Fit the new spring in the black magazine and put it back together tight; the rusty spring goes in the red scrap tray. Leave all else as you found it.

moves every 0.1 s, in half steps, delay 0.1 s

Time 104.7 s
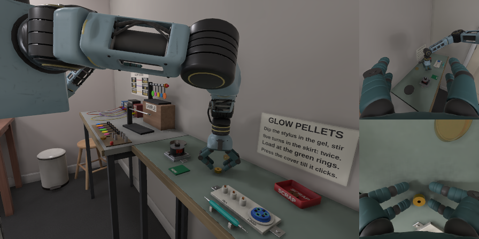C513 R536576399500600500598500479031t519477609i519524609m481524609r481476609e513489334 L446481467588512455454504411112t519566631i519434631m481434631r481566631e346528471

hold
hold
Rt500505500i500495500m500495500r500505500
R500500498
Rt500505500i500495500m500495500r500505500
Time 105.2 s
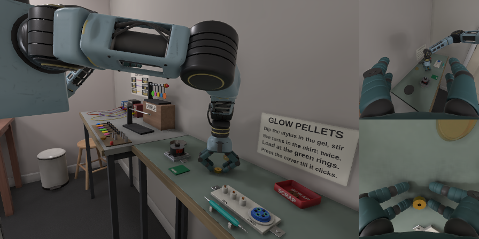C513 R536577400500600500598500480030t519478609i519523609m481523609r481477609e513489334 L446481467588512455454504411112t519566631i519434631m481434631r481566631e346528471

Rt500505500i500495500m500495500r500505500
Rt500505500i500495500m500495500r500505500
Rt500505500i500495500m500501500r500499500
Rt500505499i500495500m500501499
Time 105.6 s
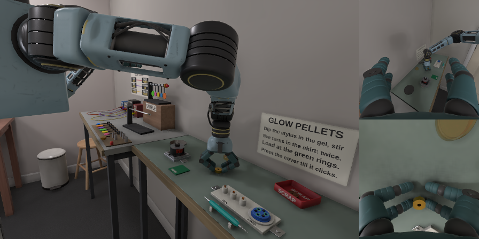C513 R536578399500600500598500479016t519484609i519517609m481518610r481482610e513489334 L446481467588512455454504411112t519566631i519434631m481434631r481566631e346528471

Rt500505500i500495500m500501499r500499499
Rt500505500i500495500
Rt500505500i500495500
Rt500505500i500495500
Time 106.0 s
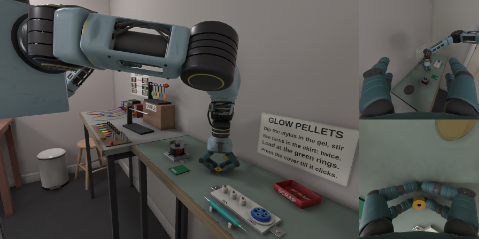C513 R537578399500600500598500479005t519490609i519511609m481519609r481481609e513489334 L446481467588512455454504411112t519566631i519434631m481434631r481566631e346528471

Rt500504500i500495500
R498496500t500500499i500499499m500499499r500501499
R498492500t500500499i500499498m500497499r500503499
R498488500
